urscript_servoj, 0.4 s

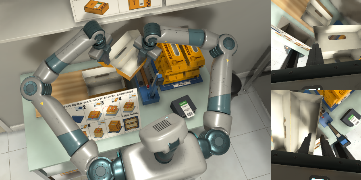R joints 107 28 -82 104 -77 96 129, 573 -75 427, 10 7 -99, -77 -63 -12, 34. L joints 103 30 -72 96 104 -102 117, 599 104 463, 6 -17 -98, 72 -67 16, 0. Torso joints 845. Base. Camera -165 203 1578, 45 -15 -88, -26 -97 3
servoj([1.8646, 0.4806, -1.4302, 1.8071, -1.3391, 1.6829, 2.2473]) # right
rq_move(187) # right
servoj([1.7910, 0.5272, -1.2590, 1.6835, 1.8150, -1.7789, 2.0477]) # left
rq_move(255) # left
set_torso([0.845])
set_base([0.000, 0.000, 0.0000])

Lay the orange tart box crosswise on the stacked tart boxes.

servoj([1.8644, 0.4830, -1.4296, 1.8132, -1.3447, 1.6793, 2.2503]) # right
rq_move(255) # right
servoj([1.7913, 0.5266, -1.2585, 1.6813, 1.8156, -1.7793, 2.0464]) # left
set_base([0.000, 0.000, 0.0002])
